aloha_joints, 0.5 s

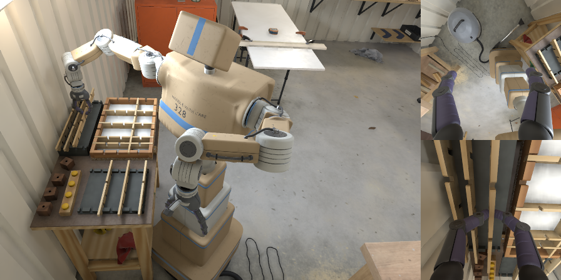R joints 81 98 -112 71 -60 12 -64, 146 -698 117, 2 2 -100, -64 77 0, 2, tips 0 -9 144, 0 10 145. L joints 119 24 -107 95 -83 25 -111, 404 211 336, 0 0 -100, 0 -100 0, 126, tips 0 75 146, 0 -74 147. Torso joints 627. Base. Camera 779 495 1137, -62 -37 -69, -58 81 8
[2.071, 0.420, -1.865, 1.667, -1.446, 0.440, -1.934, 1.00, 0.000, 0.075, 0.146, 0.000, -0.074, 0.147, 1.411, 1.710, -1.950, 1.234, -1.046, 0.214, -1.123, 0.02, 0.000, -0.009, 0.144, 0.000, 0.010, 0.145, 0.627, 0.000, 0.000, 0.000]

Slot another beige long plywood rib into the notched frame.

[2.069, 0.418, -1.866, 1.663, -1.445, 0.440, -1.936, 1.00, 0.000, 0.075, 0.146, 0.000, -0.074, 0.147, 1.514, 2.054, -1.952, 1.758, -1.154, 0.002, -1.008, 0.00, 0.000, 0.019, 0.126, 0.000, -0.032, 0.114, 0.628, 0.000, 0.000, 0.000]
